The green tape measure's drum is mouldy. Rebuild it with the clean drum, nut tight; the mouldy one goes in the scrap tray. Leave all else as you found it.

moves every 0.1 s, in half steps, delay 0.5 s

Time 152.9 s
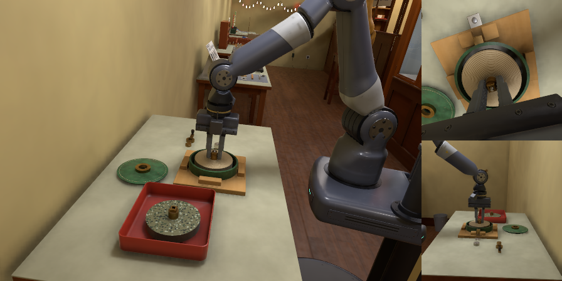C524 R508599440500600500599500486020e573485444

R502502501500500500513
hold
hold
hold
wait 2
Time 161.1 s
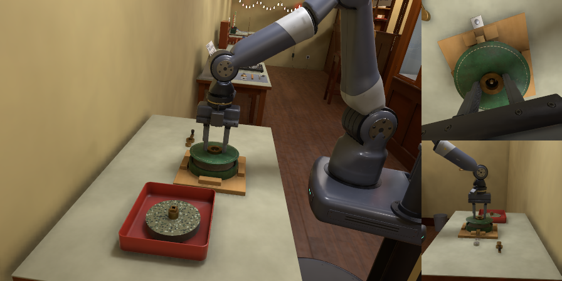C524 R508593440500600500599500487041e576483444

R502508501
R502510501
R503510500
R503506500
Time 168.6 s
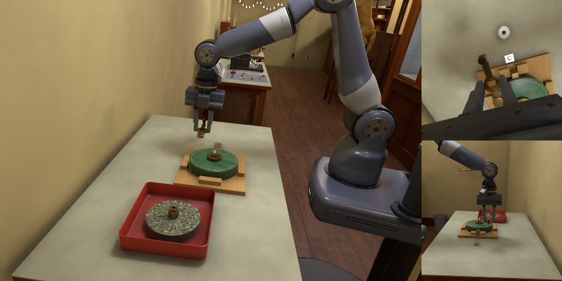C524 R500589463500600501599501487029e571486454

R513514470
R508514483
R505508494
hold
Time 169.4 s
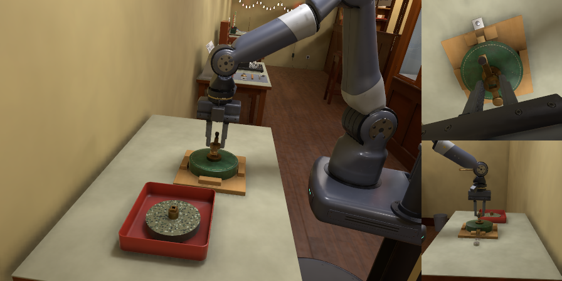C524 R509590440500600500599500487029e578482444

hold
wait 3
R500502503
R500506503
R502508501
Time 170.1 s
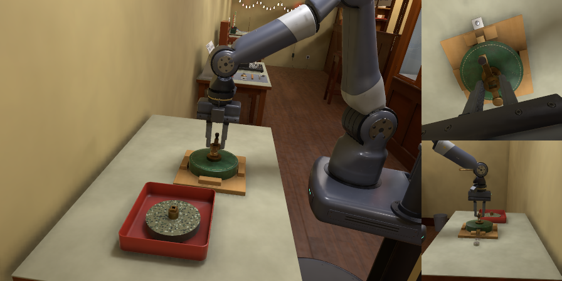C524 R509590440500600500599500487029e578483444

R503508500
R502510501
R502510501
R502508501
R500508500
R500510500
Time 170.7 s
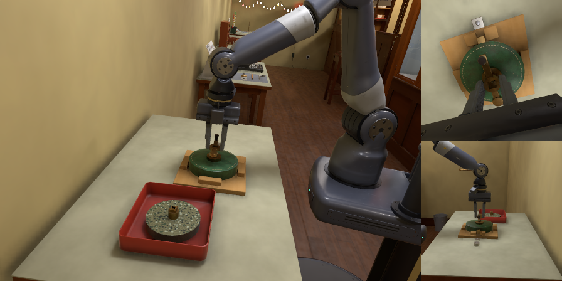C524 R508591440500600500599500487029e577483444

R502510501
R502510501
R502508501
hold
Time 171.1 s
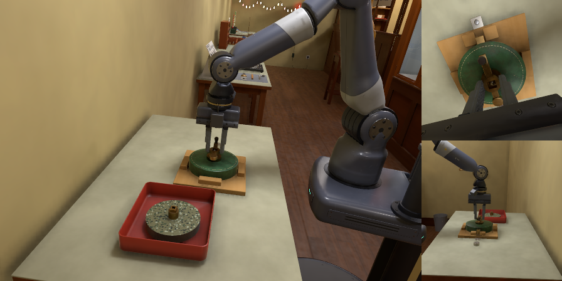C524 R508594440500600500599500487029e576483444

hold
R502498501
hold
hold
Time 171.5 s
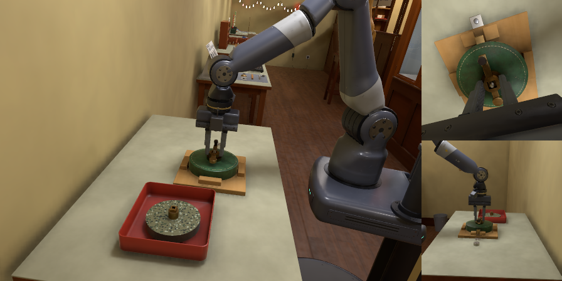C524 R508596440500600500599500487029e574484444

hold
R502500501500500500511
hold
hold
R502498501
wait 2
R502478501
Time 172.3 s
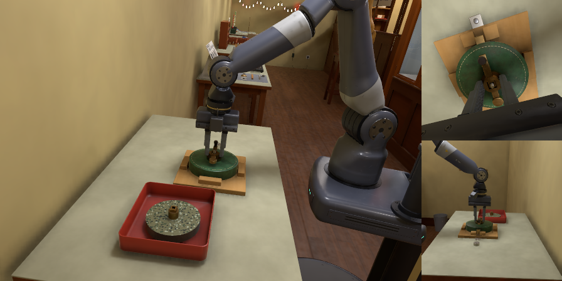C524 R508596440500600500599500487035e574484444

R503456502
R506446519500496500500
R507450543500490500500
R511470576500478500500
R514494598500468500500
R515510609500462500500
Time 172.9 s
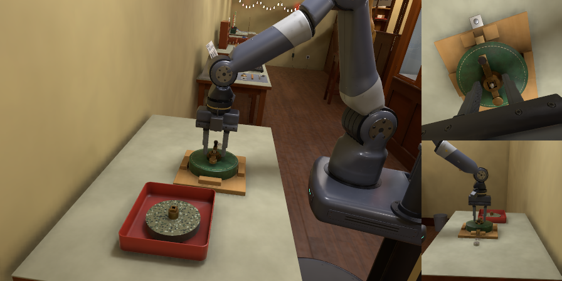C524 R508595440500600500599500487040e575484444

R515522606500460500500
R513530595502460501500
R511534581502460501500
R510538563503460500500
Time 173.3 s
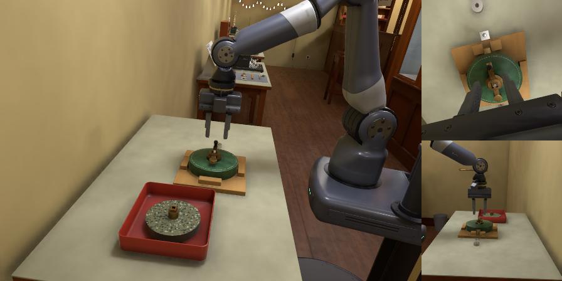C524 R510585449500600500600500496040e581481448

R506540545503462500500
R505536526502470501500
R503528512500478500500
R502514504
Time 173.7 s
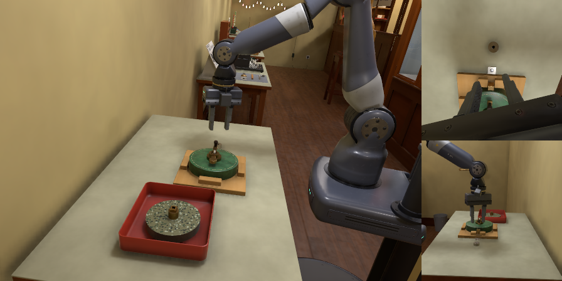C524 R512589472500600499597500525040e580482456

hold
hold
hold
hold
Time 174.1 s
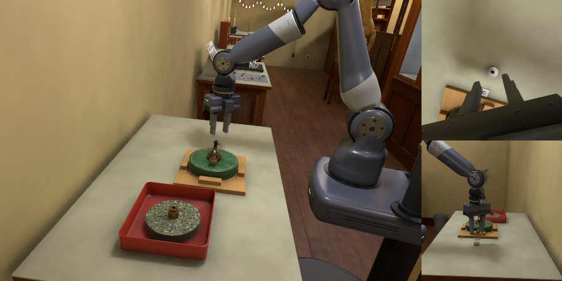C524 R514598482500600500586500551040e575485461

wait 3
R503514500
R503530500
R503536500
R500534500
R500528500
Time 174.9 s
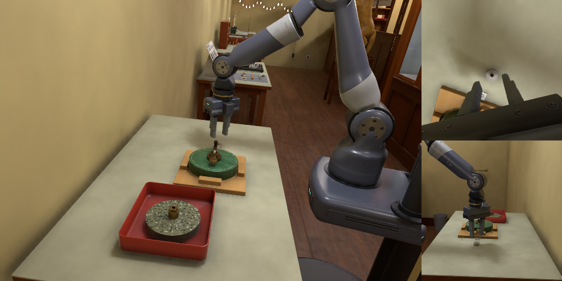C524 R514600483500600500584500555040e574485461

R503518500
R503510500
hold
hold
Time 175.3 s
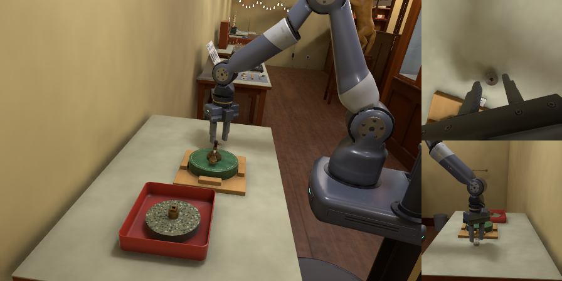C524 R514606482500600500584500554040e571487462

hold
R502498501502498501460
hold
R502498501500500500500
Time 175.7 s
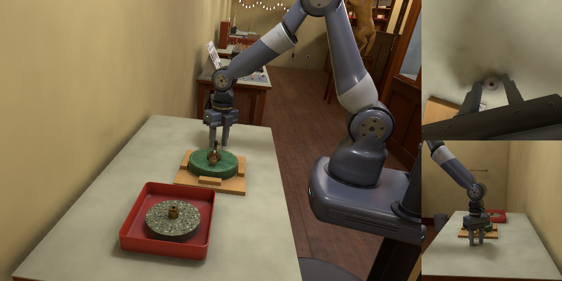C524 R514610482500600500584500554040e568489463

hold
hold
R501500498
hold
hold
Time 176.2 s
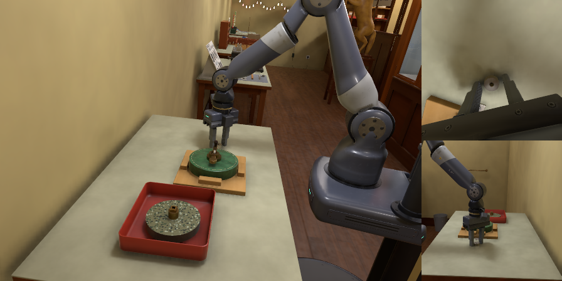C524 R514610482500600501583500555040e569489463

hold
hold
R501476498500498500500
R502452494500494500500
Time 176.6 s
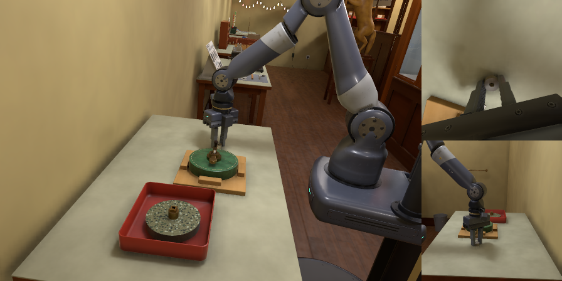C524 R514610482500600500584500555025e569489463

R499430474500484500500
R495418454500474500500
R492422431500466500500
R491438416500462500500
R490454404498460499500
R490468400498460499500
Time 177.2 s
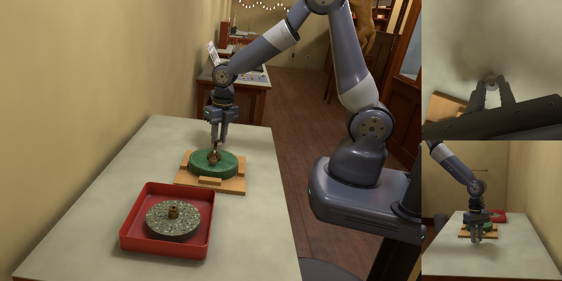C524 R514605482500600501582500557025e572487462

R491482406499460502500
R491494416499462502500
R493506432498466499500
R494518448498472499500
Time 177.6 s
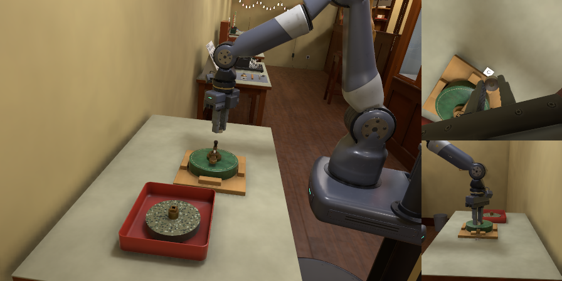C524 R512589468500600501566499575025e580482454

R497524470499484502500
R500524490499494502500
R502514501
R500504503
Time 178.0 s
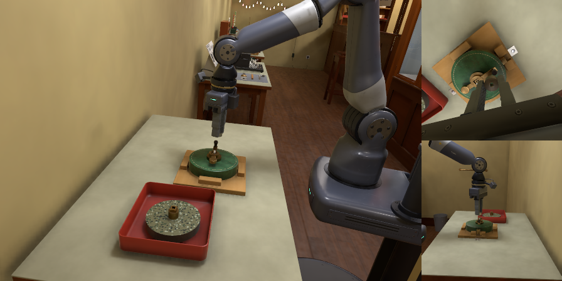C524 R510584447499600501541499591025e582481447

R502498501500500500500
R502498501
hold
R500502503
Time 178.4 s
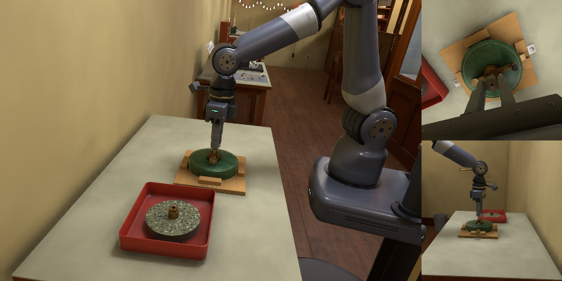C524 R509589439500600500528500596025e579482444

R499504502
R499506502
R502506501
R503506502
R502506501
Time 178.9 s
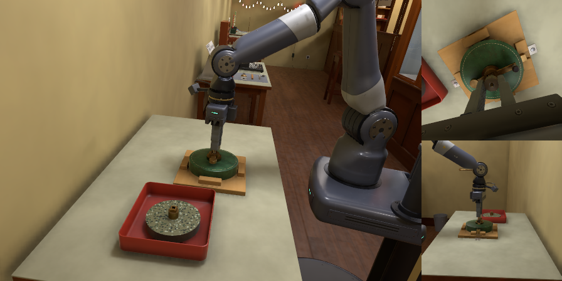C524 R509590440500600500527500596025e578482444

R502508501
R502508501
hold
hold
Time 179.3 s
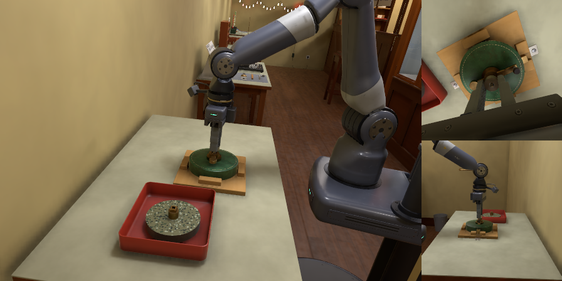C524 R509591440500600500527500596025e577483444

R502502501500546500500
R500502500500594500500
R500502500500610500500
R500502500499612502500
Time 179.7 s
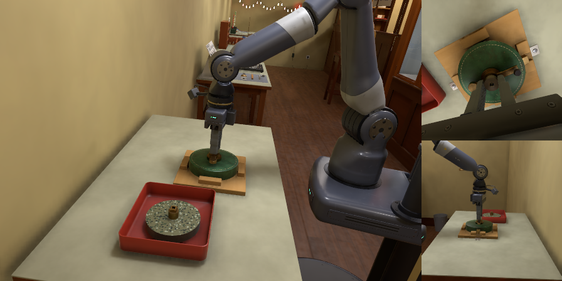C524 R509593440500600500527500596025e576483444

R500502500499612502500
R500502500497612500500
R500502500497612500500
R502502501499612502500
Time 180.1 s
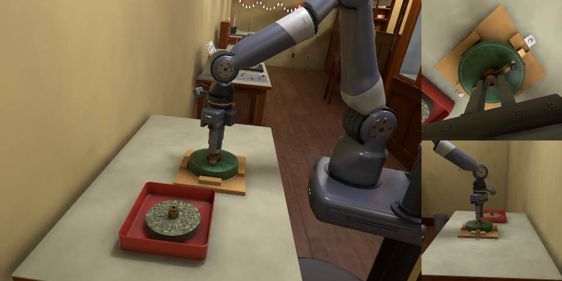C524 R509593440500600501558500581025e576483444

R502502501500610500500
R502502501500612500500
R502502501499612502500
R502502501499612502500
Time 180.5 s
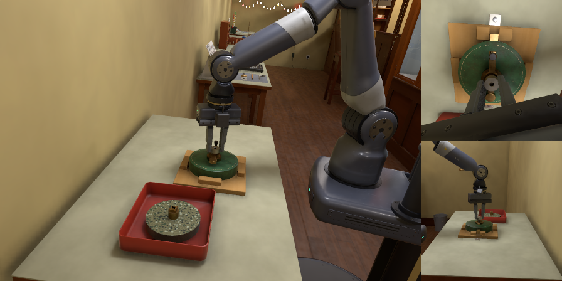C524 R509593440500600500599500512025e576483444

R502502501500612500500
R502502501498610499500
R502502501497610500500
R502502501499612502500
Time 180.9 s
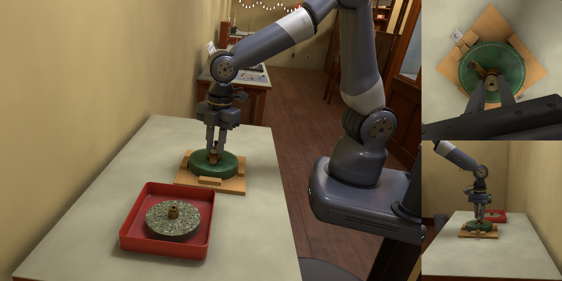C524 R508593440500600501575500434025e576483444

R502502501499612502500
R502502501497612500500
R502502501497612500500
R502502501499612502500
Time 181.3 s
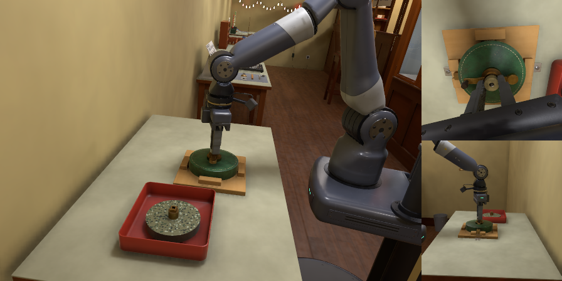C524 R508593440500600500501500400025e576483444

R502502501499610502500
R502502501499610502500
R502502501499612502500
R502502501499614502500
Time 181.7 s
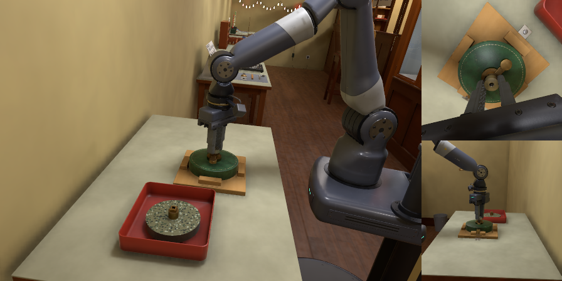C524 R508593440500600500427500432025e576483444

R502502501499612502500
R502502501500604500500
R502502501500566500500
hold
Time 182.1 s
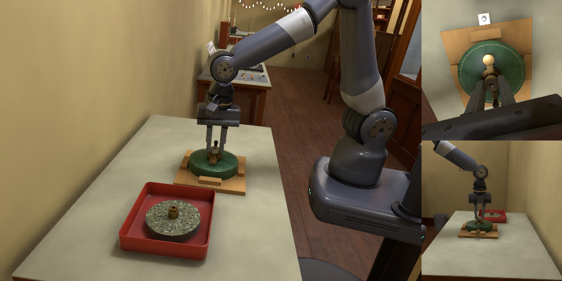C524 R509593440500600500400500509025e576483444

hold
hold
R502498501
hold
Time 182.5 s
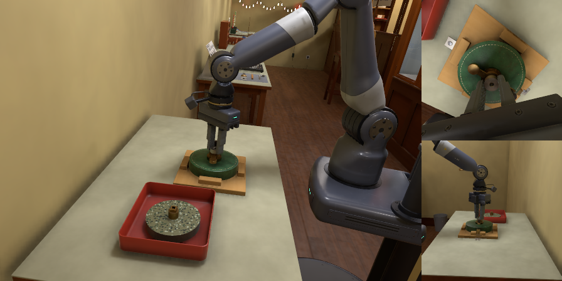C524 R509593440500600500438500579025e576483444

hold
hold
R502500501500500500510
R502500501500500500508
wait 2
R502498501500484500500
R502500501500440500500
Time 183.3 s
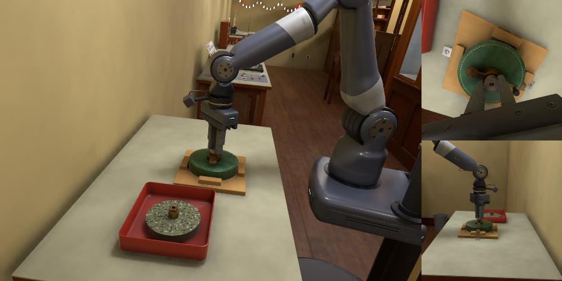C524 R509593440500600500447500585025e576483444

R502500501500404500500
R502500501500392500500
R502498501500392500500
R502498501500390500500
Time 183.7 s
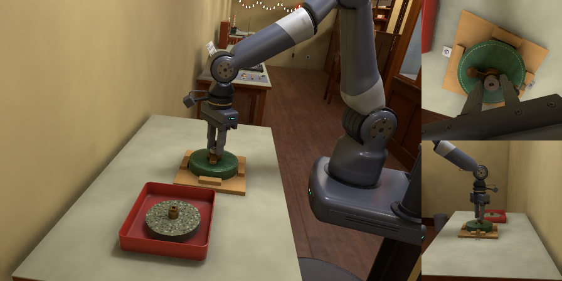C524 R509593440500600500447500585033e576483444

R502498501500390500500
R502498501500390500500
R500498500500390500500
R500498500500390500500
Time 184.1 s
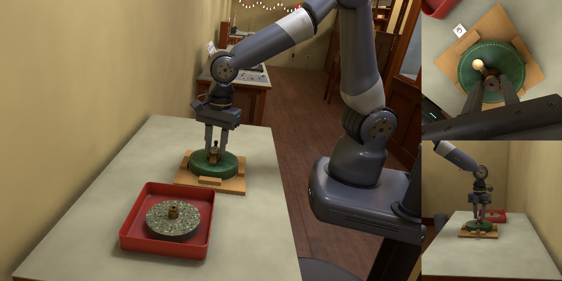C524 R509593440500600500408500539033e576483444

R502500501500390500500
R502500501502390501500
R502498501502390501500
R502498501500388500500
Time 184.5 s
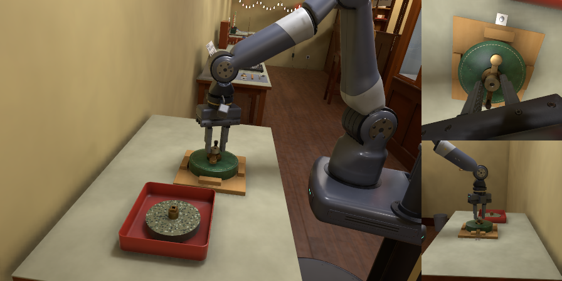C524 R509593440500600500409500457033e576483444

R502498501500390500500
R502500501500390500500
R502498501500390500500
R502498501502392501500
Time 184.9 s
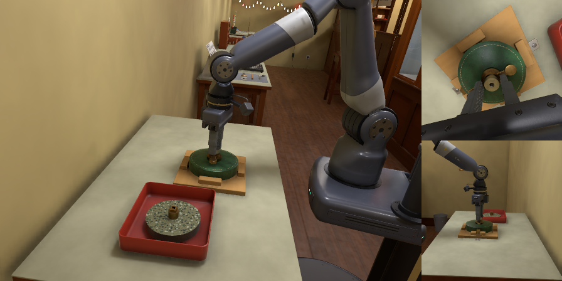C524 R508593440500600500471500404033e576483444

R502498501502390501500
R502500501501390498500
R502500501501390498500
R502498501500390500500
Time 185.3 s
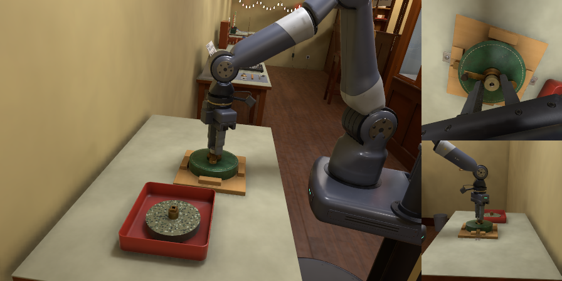C524 R509593440500600500552500415033e576483444

R502498501500390500500
R502498501502390501500
R502498501502390501500
R502498501500390500500
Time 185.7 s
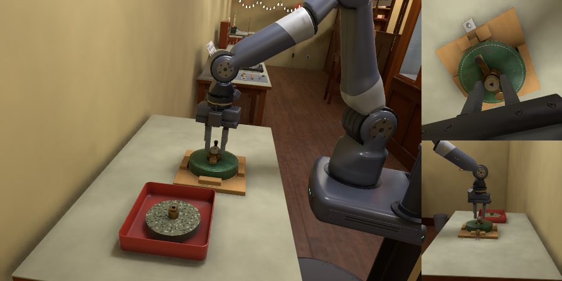C524 R509593440500600500598500481033e576483444

R502498501500408500500
R502498501500450500500
hold
hold
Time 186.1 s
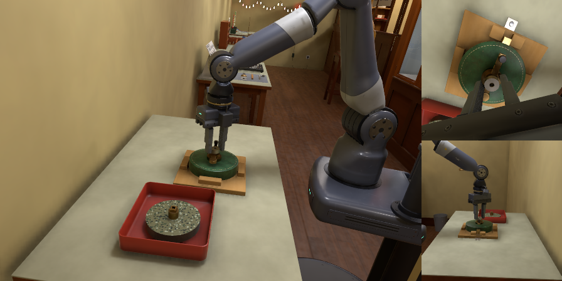C524 R508593440500600501580499560033e576483444

hold
hold
R502500501
hold
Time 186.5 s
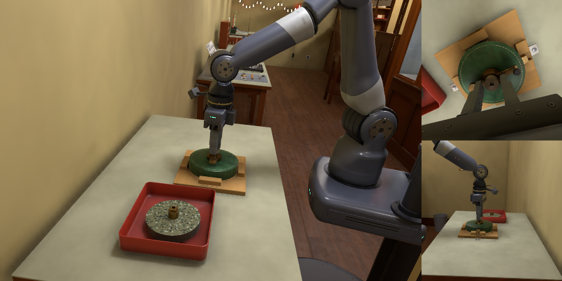C524 R509593440500600501528499596033e576483444

hold
R502498501500500500467
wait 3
R502500501499502502500
R502500501499536502500
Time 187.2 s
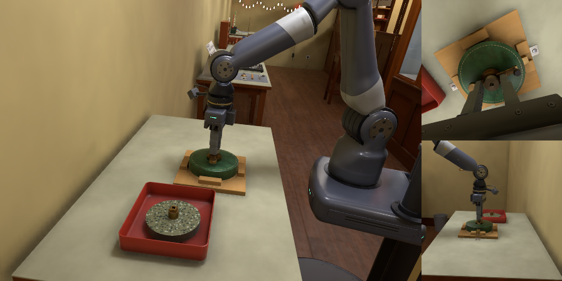C524 R509593440500600501528499596032e576483444

R502500501500582500500
R502500501498606499500
R502500501497610500500
R502500501499610502500
R502500501499610502500
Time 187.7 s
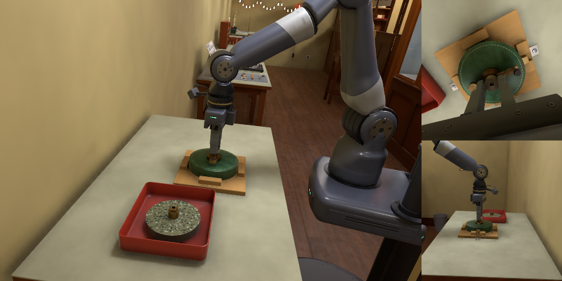C524 R509593440500600500528500596025e576483444

R502500501499610502500
R502500501499610502500
R502500501499610502500
R502500501499612502500
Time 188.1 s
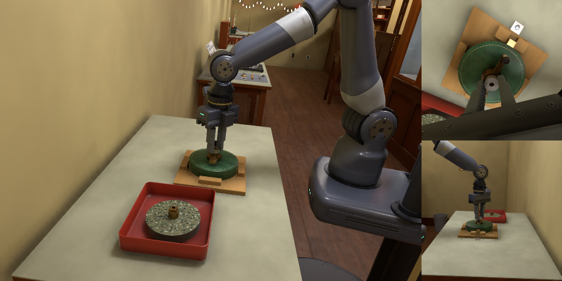C524 R509593440500600500584500554025e576483444

R502500501499612502500
R502500501499610502500
R502500501500610500500
R502500501498610499500
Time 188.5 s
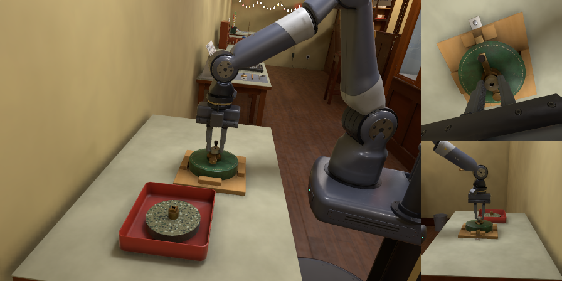C524 R509593440500600500597500474025e576483444

R502500501499612502500
R502500501499612502500
R502500501497610500500
R502500501498610499500
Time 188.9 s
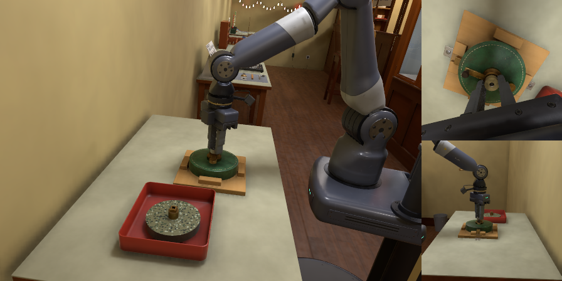C524 R509593440500600500545500411025e576483444

R502500501498612499500
R502500501499610502500
R502500501499610502500
R502500501499610502500
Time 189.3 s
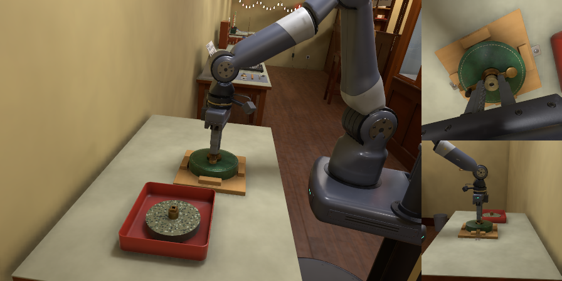C524 R509593440500600501463500407025e576483444

R502500501499610502500
R502500501499610502500
R502500501499612502500
R502500501500608500500
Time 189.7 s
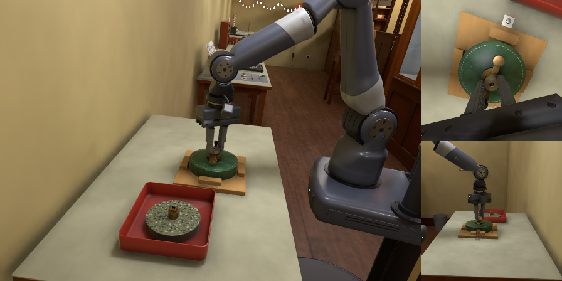C524 R509593440500600500406500465025e576483444

R502500501500572500500
R502500501500528500500
R502500501500506500500
hold
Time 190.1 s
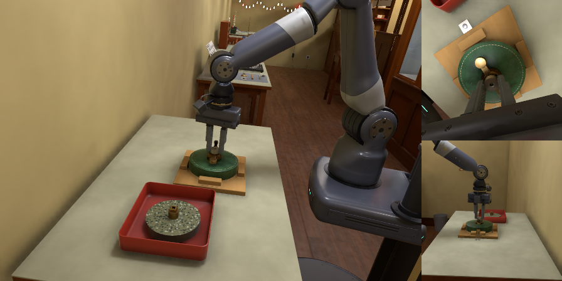C524 R509593440500600500411500545025e576483444

R502500501500500500510
R502500501500500500508
hold
R502498501
